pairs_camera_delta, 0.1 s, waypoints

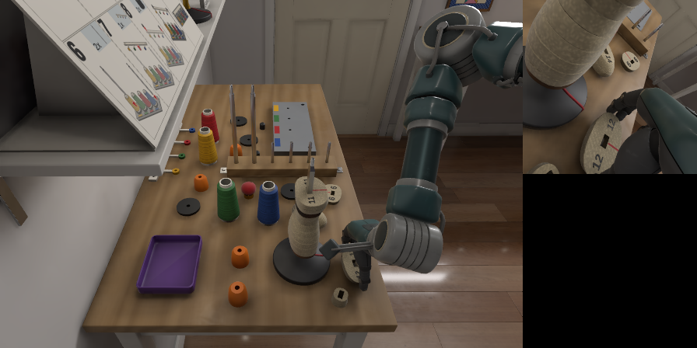R 191 177 670, 6 76 65, -7 -65 76, 83, tips 15 -2 125, 24 96 125, 6 95 125, -10 41 58, -21 41 53. Base. Camera 591, -1 -77 -63

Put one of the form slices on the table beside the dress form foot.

position x=+0 y=+2 z=+1 rotation rx=-0.2 ry=+0.3 rz=+0.0 grip=-14 thumb thumb_x=+0 thumb_y=+6 thumb_z=+1 index index_x=-1 index_y=-2 index_z=+1 middle middle_x=+0 middle_y=-4 middle_z=+0 ring ring_x=+0 ring_y=+0 ring_z=+0 little little_x=+0 little_y=+0 little_z=+0 | base forward=+0 left=+0 turn_left=+0.0
